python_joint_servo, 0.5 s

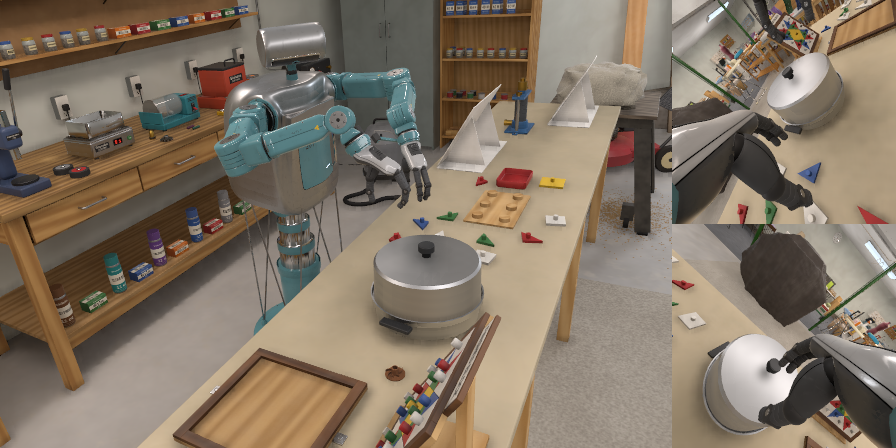R joints 95 63 -72 90 72 -73 27, 585 -394 287, 1 -1 -100, 100 -1 1, 65, tips 15 7 124, 24 86 126, 6 87 125. L joints 104 -4 -101 67 78 -52 40, 554 -140 204, 0 0 -100, -77 64 0, 79, tips 15 0 124, 24 -94 126, 6 -94 125. Torso joints 301. Base. Camera 1109 -1479 818, -47 76 -44, 87 49 -8
right.servo_j([1.665, 1.106, -1.252, 1.570, 1.250, -1.272, 0.472])
right.gripper.move(0.065)
right.move_thumb(0.015, 0.007, 0.124)
right.move_index(0.024, 0.086, 0.126)
right.move_middle(0.006, 0.087, 0.125)
left.servo_j([1.820, -0.076, -1.755, 1.176, 1.355, -0.904, 0.696])
left.gripper.move(0.079)
left.move_thumb(0.015, 0.000, 0.124)
left.move_index(0.024, -0.094, 0.126)
left.move_middle(0.006, -0.094, 0.125)
torso.move(0.301)
base.move(0.000, 0.000, 0.000)

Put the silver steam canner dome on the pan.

right.servo_j([1.686, 1.176, -1.222, 1.695, 1.282, -1.343, 0.517])
left.servo_j([1.820, -0.076, -1.756, 1.177, 1.354, -0.904, 0.697])
left.move_thumb(0.015, 0.001, 0.124)
